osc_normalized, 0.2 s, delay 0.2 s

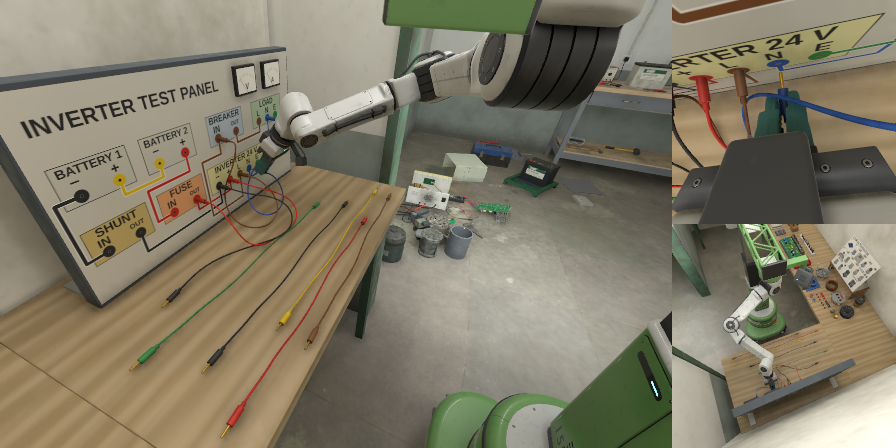R 918 -215 121, 57 0 -82, 0 -100 0, 10. Base. Camera 388 475 518, 31 -76 -57, -91 -41 5

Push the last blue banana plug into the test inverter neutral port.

[0.047, 0.003, 0.008, 0.001, 0.000, 0.017, 0.99, 0.000, 0.000, 0.000]
